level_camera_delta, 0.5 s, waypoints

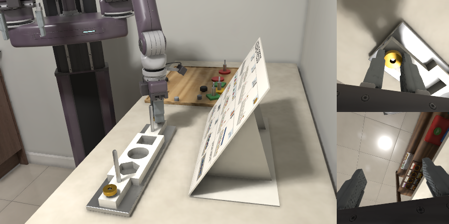R -440 154 935, 0 100 0, 98 0 22, 94. L -55 409 850, 0 100 1, 27 1 -96, 28. Base. Camera 465, -2 42 91, 100 6 0

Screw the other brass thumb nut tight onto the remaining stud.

R500500500 L500501500501625501472 B500500500
